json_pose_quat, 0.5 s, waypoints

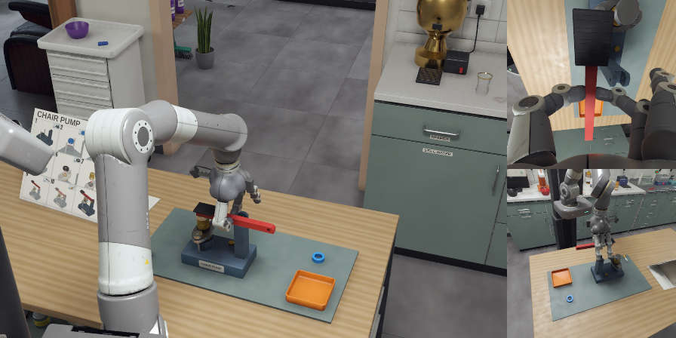R 592 -95 218, 10 -1 -100, 96 -26 10, 10, tips 0 -20 158, 30 101 174, 0 13 160, -30 101 174. Camera -760 -340 1285, 83 11 -55, 13 -99 -1
{"arm": {"position": [0.592, -0.095, 0.218], "rotation": [0.035, 0.793, 0.608, 0.034], "gripper": 0.010, "thumb": [0.000, -0.020, 0.158], "index": [0.030, 0.101, 0.174], "middle": [0.000, 0.013, 0.160], "ring": [-0.030, 0.101, 0.174]}}

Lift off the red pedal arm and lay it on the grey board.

{"arm": {"position": [0.532, -0.155, 0.163], "rotation": [0.030, 0.787, 0.616, 0.023], "gripper": 0.000, "thumb": [0.000, -0.008, 0.152], "index": [0.030, 0.100, 0.174], "middle": [0.000, -0.004, 0.150], "ring": [-0.030, 0.100, 0.174]}}
